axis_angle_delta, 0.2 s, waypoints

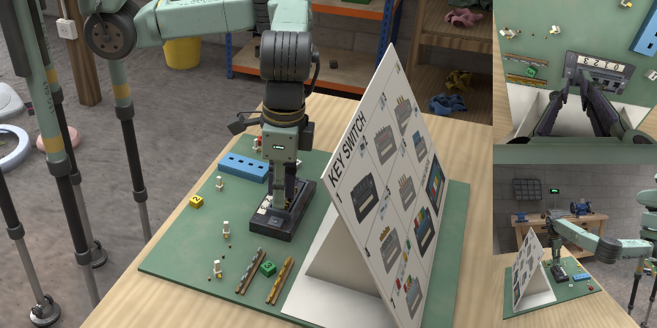R 705 -261 89, 0 0 -100, -19 98 0, 19. Base. Camera 916 -904 642, -31 74 -59, 92 39 -1

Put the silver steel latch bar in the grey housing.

position: -0.1 -3.3 0.1; rotation: 0.00 0.00 1.00 22.5; gripper: 1.3
base: 0.0 0.0 0.0
